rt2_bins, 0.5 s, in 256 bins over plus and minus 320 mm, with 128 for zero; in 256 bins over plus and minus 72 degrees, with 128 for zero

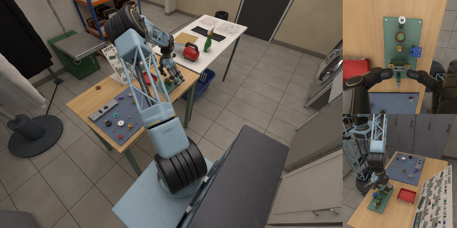R 565 -579 82, -3 0 -100, -100 2 3, 30, tips 0 -28 158, 30 123 158, 0 25 160, -30 124 157. Base. Camera -15 144 863, 36 -47 -81, -80 -60 0

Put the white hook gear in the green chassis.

0 129 169 139 128 128 128 182 128 126 128 128 128 128 128 130 128 128 128 128 128 128 128
